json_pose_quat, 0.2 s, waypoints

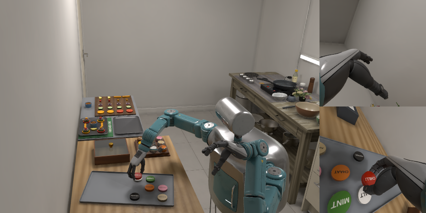R 502 -311 63, 0 0 -100, 94 34 0, 44, tips 15 17 124, 24 76 125, 6 76 125. L 455 260 468, 88 9 -46, -45 -8 -89, 96, tips 15 12 123, 21 -106 124, 4 -106 125. Base. Camera 1036 1012 1059, -41 -83 -38, -90 44 3
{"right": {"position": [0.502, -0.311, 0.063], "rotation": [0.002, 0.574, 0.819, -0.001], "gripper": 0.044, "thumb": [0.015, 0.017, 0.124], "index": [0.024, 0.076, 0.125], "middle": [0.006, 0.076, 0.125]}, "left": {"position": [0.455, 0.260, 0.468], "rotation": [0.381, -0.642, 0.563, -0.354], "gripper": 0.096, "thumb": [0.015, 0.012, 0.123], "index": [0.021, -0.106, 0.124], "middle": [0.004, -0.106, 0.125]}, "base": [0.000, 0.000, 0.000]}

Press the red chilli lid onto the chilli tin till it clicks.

{"right": {"position": [0.477, -0.357, 0.076], "rotation": [0.000, 0.574, 0.819, -0.002], "gripper": 0.030, "thumb": [0.016, 0.033, 0.122], "index": [0.023, 0.067, 0.124], "middle": [0.006, 0.068, 0.123]}}
